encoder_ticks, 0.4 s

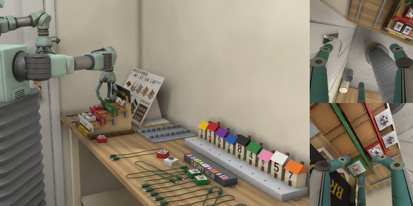R joints 88 26 -89 47 -124 108 95, 652 -276 155, -3 4 -100, 33 94 3, 62, tips 0 -39 147, 33 19 146, -34 20 147. L joints 111 7 -102 51 -108 118 -88, 614 69 340, 0 0 -100, 0 -100 0, 142, tips 0 82 147, 71 -41 147, -71 -41 147. Torso joints 445. Base. Camera -1396 -1044 666, 94 23 -24, 24 -97 1
3048,2349,1035,2580,641,3279,3126,62,0,-39,147,33,19,146,-34,20,147,3311,2132,885,2624,818,3393,1050,142,0,82,147,71,-41,147,-71,-41,147,445,0,0,2048

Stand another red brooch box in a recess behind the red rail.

3098,2435,1031,2734,638,3335,3191,62,0,-40,147,33,19,146,-34,20,147,3311,2132,885,2625,818,3393,1051,142,0,82,147,71,-41,147,-71,-41,147,445,0,0,2048
